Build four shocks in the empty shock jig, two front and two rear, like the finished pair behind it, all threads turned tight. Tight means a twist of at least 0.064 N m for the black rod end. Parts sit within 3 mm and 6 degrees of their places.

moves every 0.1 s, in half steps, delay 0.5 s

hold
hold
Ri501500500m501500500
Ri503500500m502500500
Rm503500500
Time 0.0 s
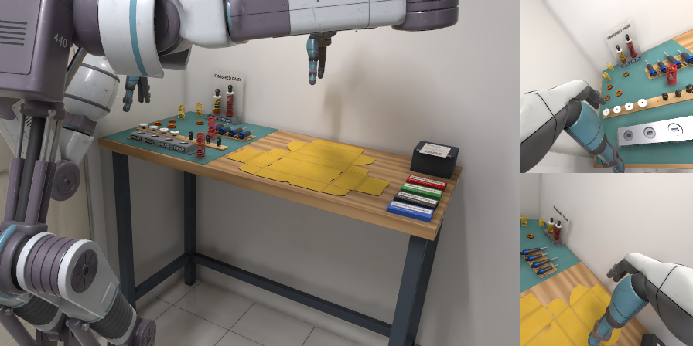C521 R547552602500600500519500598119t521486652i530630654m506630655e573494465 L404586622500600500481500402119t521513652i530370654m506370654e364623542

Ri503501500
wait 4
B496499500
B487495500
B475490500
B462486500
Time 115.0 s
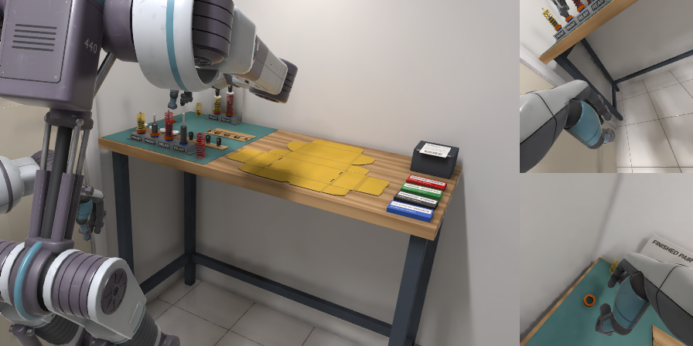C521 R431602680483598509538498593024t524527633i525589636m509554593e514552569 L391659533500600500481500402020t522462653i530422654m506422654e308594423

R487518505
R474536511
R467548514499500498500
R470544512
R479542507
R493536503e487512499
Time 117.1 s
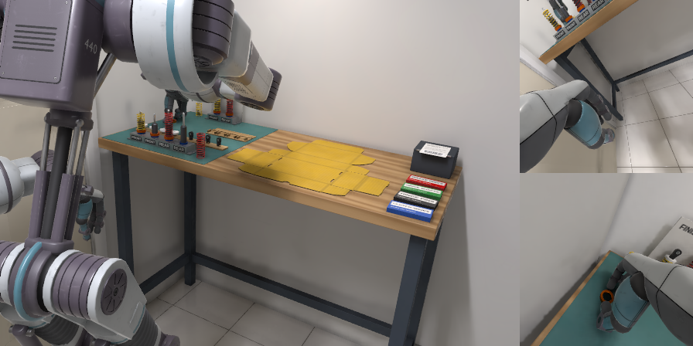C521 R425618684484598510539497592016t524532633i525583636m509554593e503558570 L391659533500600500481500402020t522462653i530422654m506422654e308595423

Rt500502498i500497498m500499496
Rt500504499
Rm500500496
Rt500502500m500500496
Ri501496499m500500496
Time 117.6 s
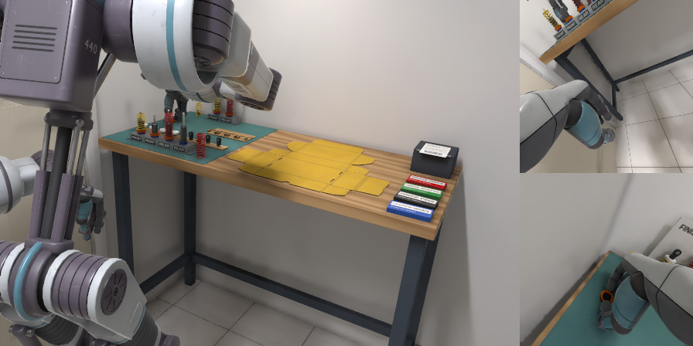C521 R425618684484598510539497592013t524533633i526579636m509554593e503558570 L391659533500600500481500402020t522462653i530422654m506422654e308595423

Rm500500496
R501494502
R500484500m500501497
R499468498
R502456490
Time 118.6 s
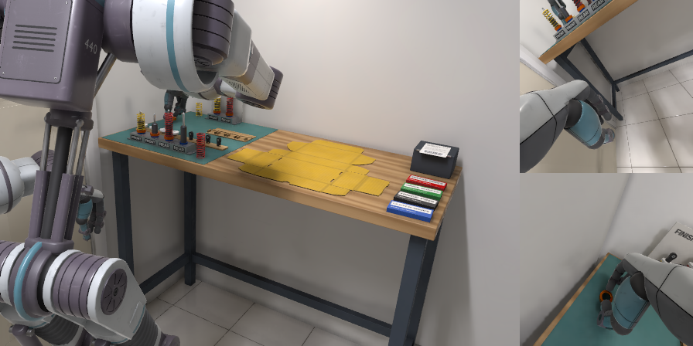C521 R425613684484598510539497592012t524535633i527578635m509555582e504557570 L391659533500600500481500402020t522462653i530422654m506422654e308595423

R525462408e565494469
R525464408e561492469
R526462407e557492470
R526462405e555492471
R526462405e552490470
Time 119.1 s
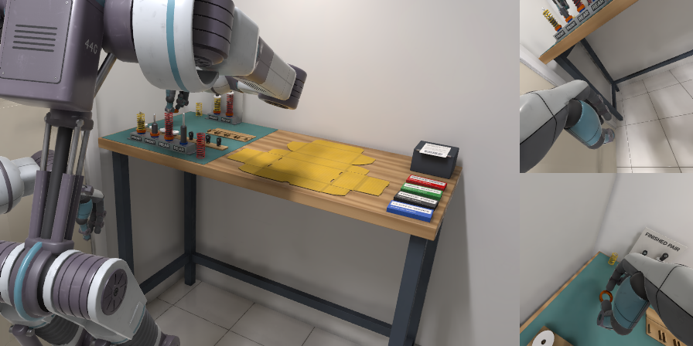C521 R430601664484598511539496592012t524535634i527578635m509555580e520555565 L391659533500600500481500402020t522462653i530422654m506422654e308595423

R526460407e548488469
R526462407e546488470
R526462405e544488471
R524462406e542488472
R525462408e541486472
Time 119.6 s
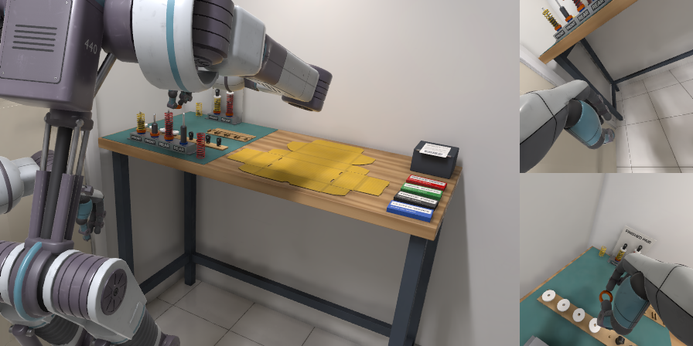C521 R437591639484598511539496592012t524535634i527578635m509555580e536554557 L391659533500600500481500402020t522462653i530422654m506422654e308595423

R525468409e538488471
R520490427e530498473
R513516447e522510476
R509526468
R506518482t500501499i500498499m500500501
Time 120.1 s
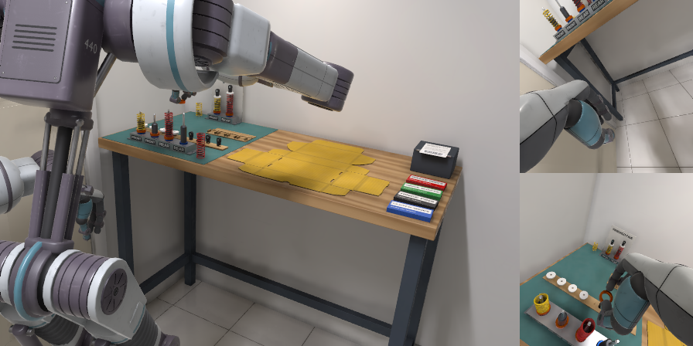C521 R444581615483598511539496592012t524535634i527578635m509555580e549551549 L391659533500600500481500402020t522462653i530422654m506422654e308594423

R503506492t500500499m500499503
hold
Rm500499503
Rt499502499i500497499
hold
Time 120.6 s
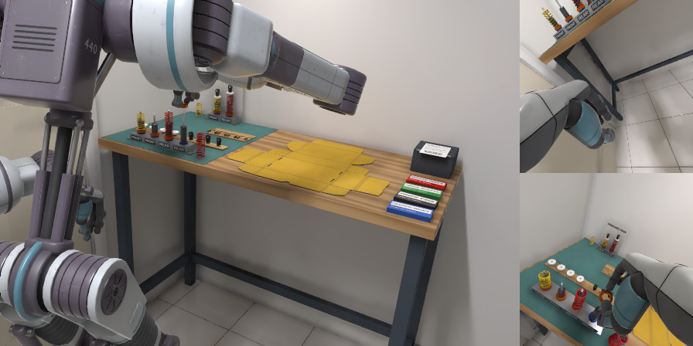C521 R448582599484598510539497592012t524535634i527578635m509555580e556552542 L391659533500600500481500402020t522462653i530422654m506422654e308594423

hold
R501522502501500502500
R501544502503500501500
R500556500
R500552500e504520483
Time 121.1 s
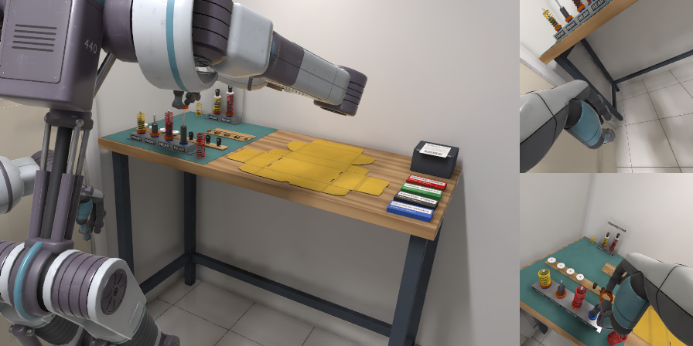C521 R448582599484598510539497592012t524534633i526578635m509554584e556552541 L391659533500600500481500402020t522462653i530422654m506422654e308595423

R500546500e505516485
R498538501e504516488
R500538500e502518488
R500542500e502518488
R500548500e501520487
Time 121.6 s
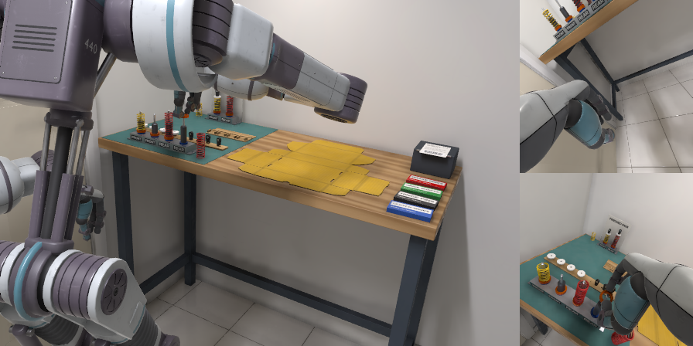C521 R448591599484598511538497592011t524535633i526578636m509554584e556556539 L391659533500600500481500402020t522462653i530422654m506422654e308595423

R500550500e501522487
R499542498e501518487
R499528498i500498499m500500501e501512491
R501510502t500501500i500499500e502504495
R500506500t500499500i500501500m500500499e501504497
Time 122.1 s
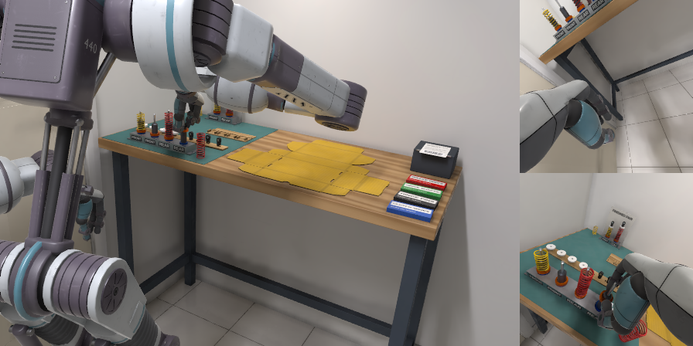C521 R448602599484598511538496592011t524535633i526578636m509554584e556560535 L391659533500600500481500402020t522462653i530422654m506422654e308594423

Rm500500499e502502499
Rt500498500i500502500
Rt500497500i499505500m500500502
Rt500496500i499506500m500500505
Rt500498500m500500507
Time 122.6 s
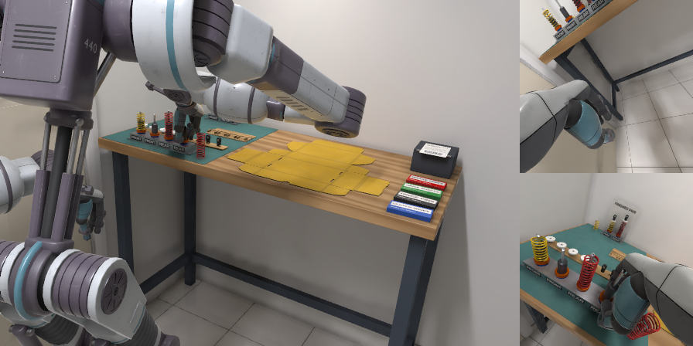C521 R448610599484598511539496592011t524535633i526579636m509554585e556564533 L391659533500600500481500402020t522462653i530422654m506422654e308594423

Rm500500506
hold
Rm500500502
Ri500500499
hold
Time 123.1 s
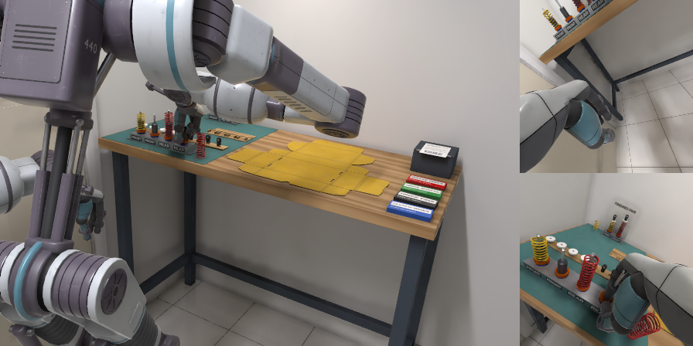C521 R448610599484598511539496592018t524531633i525584636m509554587e556564533 L391659533500600500481500402020t522462653i530422654m506422654e308594423

hold
R500476500
R500448500
R500420500e505462522
R502406499e504452526
R507402495499500498500e504452526
R516418487496500495500t500499500i500501500e508456518
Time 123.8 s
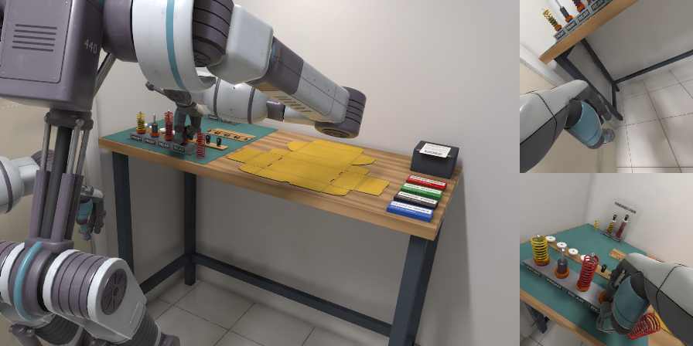C521 R448610599484598511539496592019t524531633i525585635m509554592e556564533 L391659533500600500481500402020t522462653i530422654m506422654e308594423

R540462466494500490500e523468493
R562506446489500483500e536480468
R568530439486500482500e538490461
R560526447489500483500e533490465
R542522461490500487500e522492474
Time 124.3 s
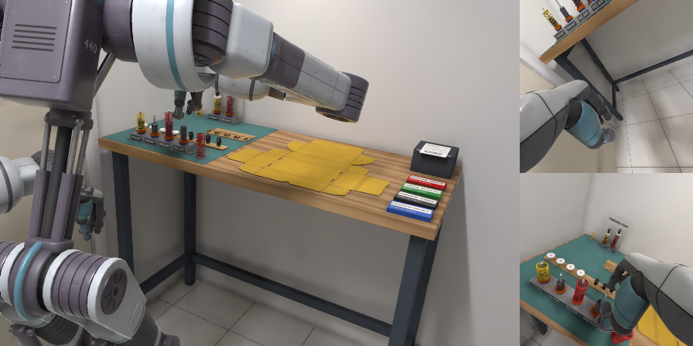C521 R449588598484598511538496592019t524531633i525585635m509554592e557555538 L391659533500600500481500402020t522462653i530422654m506422654e308594423

R526512479
R511506491497500497500
hold
hold
hold
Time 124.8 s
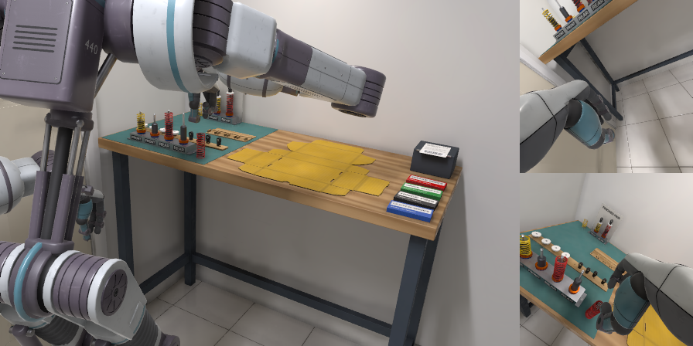C521 R464589585497600502538499592020t524530633i525586635m509554592e565550531 L391659533500600500481500402020t522462653i530422654m506422654e308595423

hold
R489526505499500498500
R482550509
R486558508
R496546506e496518495
R500538500
